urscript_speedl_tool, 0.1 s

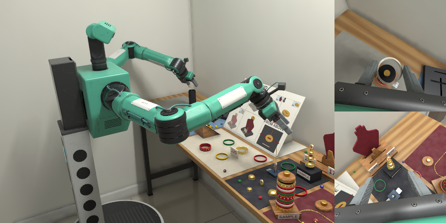R 423 505 1081, 65 75 -14, -22 0 -98, 75. L 123 561 1948, 46 74 49, 73 0 -68, 55. Base. Camera 732, -3 36 93, 100 7 0

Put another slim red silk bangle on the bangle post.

speedl(in_tool([-0.008, 0.091, 0.077, -0.09, -0.01, 0.10]), a=5) # right
rq_move(82) # right
speedl(in_tool([0.000, 0.000, 0.000, 0.00, 0.00, 0.00]), a=5) # left
rq_move(128) # left
set_base([0.000, 0.000, 0.00])
